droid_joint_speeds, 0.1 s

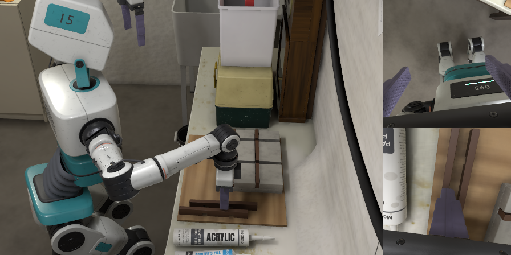R joints 24 113 -16 99 -68 97 32, 316 -539 913, 0 -1 -100, 50 87 -1, 0. L joints 164 16 -112 72 -23 115 -123, 291 92 1194, 0 0 -100, 0 -100 0, 128. Torso joints 194. Base. Camera -203 -1470 2055, 32 71 -62, 90 -43 -2

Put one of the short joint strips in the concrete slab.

[-0.01, 0.01, 0.03, -0.06, 0.01, 0.04, -0.05, 0.84, 0.00, 0.01, 0.00, 0.01, 0.00, 0.00, 0.00, 0.00, 0.000, 0.000, 0.000, 0.00]
